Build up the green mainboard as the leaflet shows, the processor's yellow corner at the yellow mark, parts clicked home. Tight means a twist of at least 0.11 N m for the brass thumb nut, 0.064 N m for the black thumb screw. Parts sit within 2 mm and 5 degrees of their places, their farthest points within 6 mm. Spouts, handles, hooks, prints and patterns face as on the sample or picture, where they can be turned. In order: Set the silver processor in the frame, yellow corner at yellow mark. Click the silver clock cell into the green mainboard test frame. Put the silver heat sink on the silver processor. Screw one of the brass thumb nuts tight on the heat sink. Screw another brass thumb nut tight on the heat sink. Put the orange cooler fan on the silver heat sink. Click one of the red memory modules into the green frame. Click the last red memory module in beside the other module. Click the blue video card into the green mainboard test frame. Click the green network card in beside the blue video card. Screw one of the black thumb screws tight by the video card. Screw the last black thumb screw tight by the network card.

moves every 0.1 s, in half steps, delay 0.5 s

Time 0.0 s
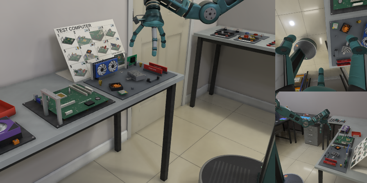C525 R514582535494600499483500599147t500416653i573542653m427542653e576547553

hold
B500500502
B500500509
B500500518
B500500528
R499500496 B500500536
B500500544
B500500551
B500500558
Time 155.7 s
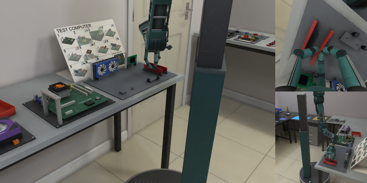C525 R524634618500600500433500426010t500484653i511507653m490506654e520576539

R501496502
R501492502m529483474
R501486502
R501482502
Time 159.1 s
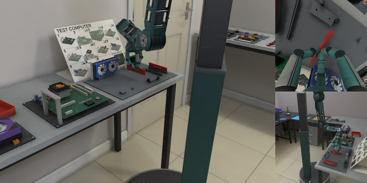C525 R496629596505600502433505426002t500486652i506504650m494503652e516572526

R417498432498500507500
R415498433501500507500
R414498434501500507500
R414496434501500504500
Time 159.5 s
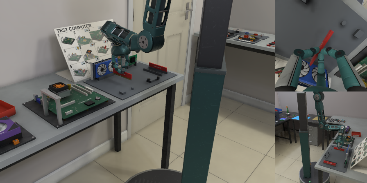C525 R478629581503600501433503426002t500486652i506504650m494503652e514572523

R414494434
R413494437
R416492443497500497500
R429494453498500494500
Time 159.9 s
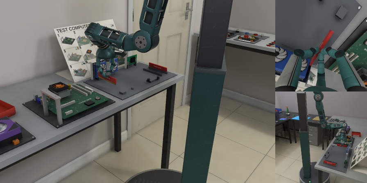C525 R460629566498600503433500426002t500486652i506504650m494503652e509571521

R445496463496500493500
R463500474496500493500
R477504485498500494500
R489508493
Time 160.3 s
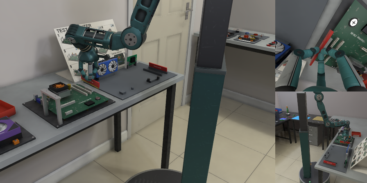C525 R441628552497600503433501426002t500486652i506504650m494503652e496568521

R496508498
hold
hold
hold
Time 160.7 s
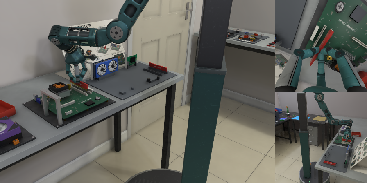C525 R430628544503600502433503426002t500486652i506504650m494503652e482562520

hold
hold
hold
R501502502500502497500
R501504502
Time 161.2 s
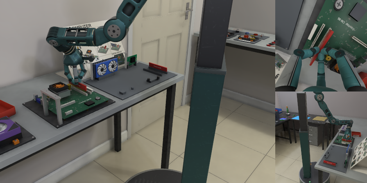C525 R429629544504600501433503426002t500486652i506504650m494503652e479560520

R498504501
R497506500
R499508498
R500508500
R503508500
R503512500
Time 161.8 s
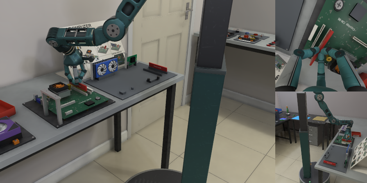C525 R429630544505600501432504427002t500486652i506504650m494503652e478560520

R500500500
hold
hold
hold
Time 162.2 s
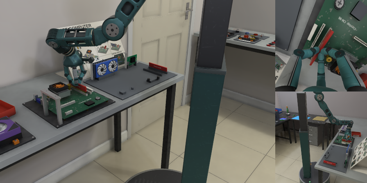C525 R429631544505600501432504427002t500486652i506503650m494503652e478559520

hold
hold
R503506500
R503510500
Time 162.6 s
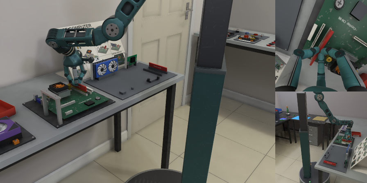C525 R429631544505600501432504427001t500486652i506503650m494503651e477559520

R503514500
R503518500
R503522500
R503526500
R504528499
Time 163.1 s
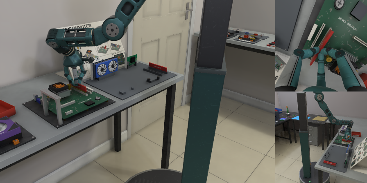C525 R429631544505600501432504427001t500486652i506503650m494503651e478559520

R504528499
R503518500
R503512500
R501506502
